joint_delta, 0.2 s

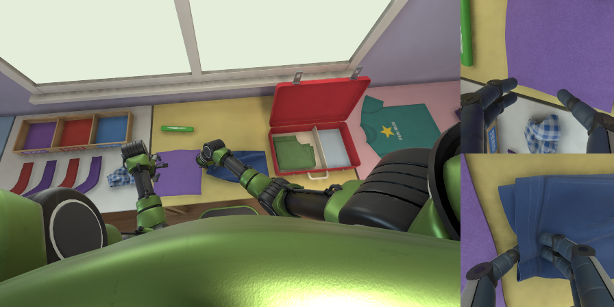R joints -38 9 62 28 -55 115, 401 61 21, 0 -18 -98, 0 -98 18, 13, tips 0 -20 146, 12 10 148, -12 11 148. L joints 18 -9 97 -6 -107 -19, 395 320 103, 34 0 -94, -94 0 -34, 54, tips 0 36 145, 12 -35 146, -12 -35 147. Torso joints 762. Base. Head -6 69. Camera 87 -4 1001, 36 -4 -93, -10 -100 0

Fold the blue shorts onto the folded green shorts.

R499500492497503500487t500501499i500494499m500493499 L500500500500499500501t500500500i500500500m500500500 B500500500 E501500
